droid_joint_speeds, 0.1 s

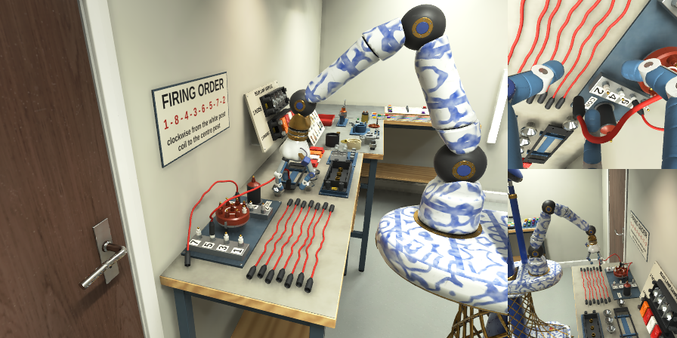R joints 0 17 -3 114 -1 41 -4, 495 -24 199, 14 -3 -99, 99 4 14, 62, tips 0 -39 147, 34 20 147, -34 20 147. Torso joints 579. Base. Camera 271 894 623, 32 -87 -37, -94 -34 -3

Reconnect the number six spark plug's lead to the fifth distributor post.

[0.01, -0.01, 0.00, -0.07, 0.07, 0.11, 0.04, 0.56, 0.000, 0.000, 0.000, 0.000, 0.000, 0.000, 0.000, 0.000, 0.000, 0.000, 0.000, 0.000, 0.00]
